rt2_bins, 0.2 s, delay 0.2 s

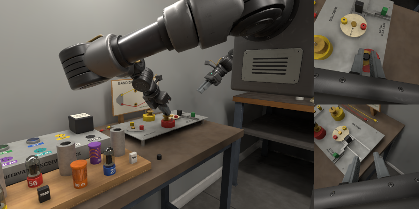R 515 -258 158, 44 56 -71, 79 -62 0, 31. L 484 46 95, 5 -68 -74, -100 -7 -1, 15. Base. Camera -110 659 309, 71 -67 -21, -68 -73 0

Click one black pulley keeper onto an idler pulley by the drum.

0 128 128 128 128 128 128 183 128 128 132 127 128 128 198 128 128 128
